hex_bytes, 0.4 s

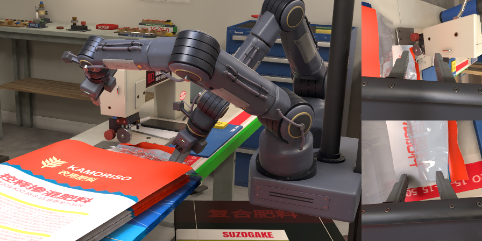R -3 569 1549, -45 85 27, 52 0 86, 49. L -215 372 1554, -4 64 77, 46 -67 58, 44. Base. Camera 586, 1 28 96, 100 -2 0

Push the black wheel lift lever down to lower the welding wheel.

8008008008008008008E0B569BF8B562B80D5FA987800800800
